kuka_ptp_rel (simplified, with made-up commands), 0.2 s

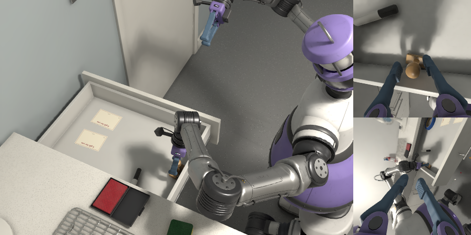R joints 99 35 -66 89 -50 61 -120, 492 -17 350, 2 91 -42, -1 -42 -91, 20. L joints -52 130 49 115 -85 78 -109, 455 311 58, 12 21 -97, 26 -95 -17, 50. Torso joints 56. Camera 115 929 1212, 29 -55 -79, -90 -44 -2

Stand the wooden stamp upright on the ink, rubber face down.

L: GRIP(9.5)
